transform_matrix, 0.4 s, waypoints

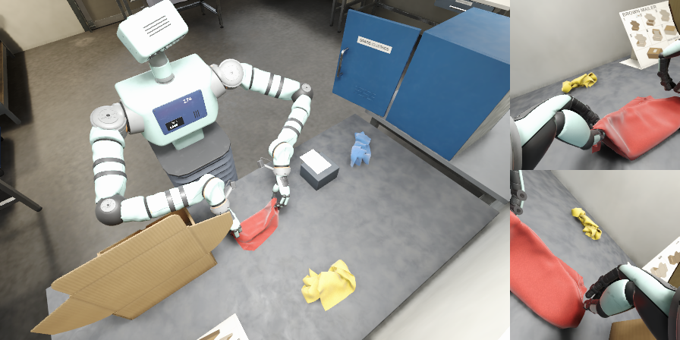R 489 -40 72, -4 2 -100, 100 -1 -4, 1, tips 12 33 104, 18 47 105, 4 47 105. L 483 139 74, -1 -50 -87, -100 1 0, 1, tips 13 -35 103, 17 -48 104, 4 -48 104. Base. Camera 884 -138 925, -54 28 -79, 54 84 -7
right matrix: 0.009 0.999 -0.041 0.489 1.000 -0.008 0.019 -0.040 0.018 -0.042 -0.999 0.072; gripper: 0.001; thumb: 0.012 0.033 0.104; index: 0.018 0.047 0.105; middle: 0.004 0.047 0.105
left matrix: -0.007 -1.000 -0.005 0.483 -0.868 0.008 -0.496 0.139 0.496 0.001 -0.869 0.074; gripper: 0.001; thumb: 0.013 -0.035 0.103; index: 0.017 -0.048 0.104; middle: 0.004 -0.048 0.104
base: 0.000 0.000 0.000

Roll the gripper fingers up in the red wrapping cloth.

right matrix: 0.018 0.991 -0.130 0.494 0.998 -0.011 0.056 -0.027 0.054 -0.131 -0.990 0.074; gripper: 0.013; thumb: 0.012 0.025 0.105; index: 0.018 0.054 0.106; middle: 0.004 0.054 0.105
left matrix: -0.007 -1.000 -0.005 0.482 -0.868 0.009 -0.496 0.139 0.496 0.001 -0.868 0.074; gripper: 0.000; thumb: 0.014 -0.041 0.100; index: 0.017 -0.043 0.102; middle: 0.004 -0.047 0.104
